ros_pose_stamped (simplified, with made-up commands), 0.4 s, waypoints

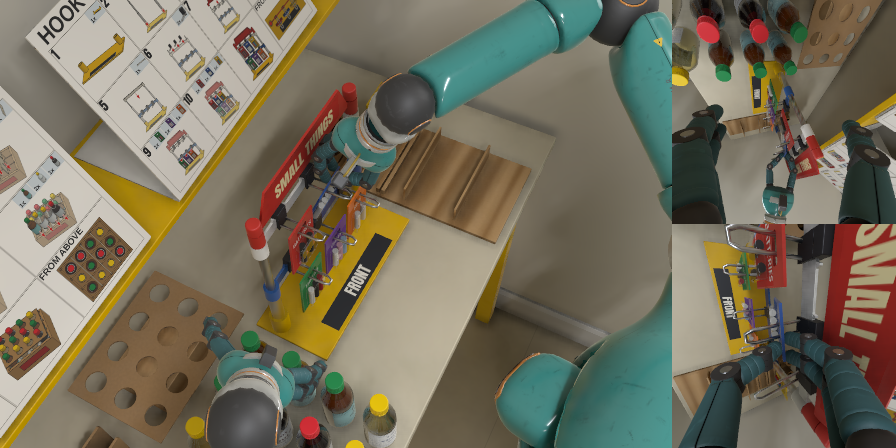R 538 -197 287, 47 1 -89, 88 2 47, 0, tips 0 -10 146, 12 7 147, -12 7 147. L 481 94 303, 36 -54 -76, 93 12 35, 126, tips 0 75 145, 12 -74 147, -12 -74 147. Base. Camera 171 353 1208, 30 -44 -85, -88 -48 -6
right_pose: {position: {x: 0.5382, y: -0.1967, z: 0.2874}, orientation: {x: 0.680, y: 0.693, z: 0.171, w: 0.168}}
right_gripper: {position: 0.0000}
right_thumb: {thumb_x: 0.0000, thumb_y: -0.0096, thumb_z: 0.1456}
right_index: {index_x: 0.0115, index_y: 0.0072, index_z: 0.1470}
right_middle: {middle_x: -0.0115, middle_y: 0.0075, middle_z: 0.1468}
left_pose: {position: {x: 0.4811, y: 0.0944, z: 0.3028}, orientation: {x: 0.659, y: 0.669, z: -0.070, w: 0.337}}
left_gripper: {position: 0.1261}
left_thumb: {thumb_x: 0.0000, thumb_y: 0.0751, thumb_z: 0.1454}
left_index: {index_x: 0.0115, index_y: -0.0740, index_z: 0.1466}
left_middle: {middle_x: -0.0115, middle_y: -0.0740, middle_z: 0.1466}
base: {forward: 0.0000, left: 0.0000, turn_left: 0.000}

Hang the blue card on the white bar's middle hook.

right_pose: {position: {x: 0.5382, y: -0.1966, z: 0.2875}, orientation: {x: 0.680, y: 0.693, z: 0.171, w: 0.168}}
right_gripper: {position: 0.0163}
right_thumb: {thumb_x: 0.0000, thumb_y: -0.0192, thumb_z: 0.1455}
right_index: {index_x: 0.0115, index_y: 0.0177, index_z: 0.1470}
right_middle: {middle_x: -0.0115, middle_y: 0.0169, middle_z: 0.1467}
left_pose: {position: {x: 0.4813, y: 0.0944, z: 0.3027}, orientation: {x: 0.659, y: 0.669, z: -0.070, w: 0.337}}
base: {forward: 0.0002, left: 0.0000, turn_left: 0.000}
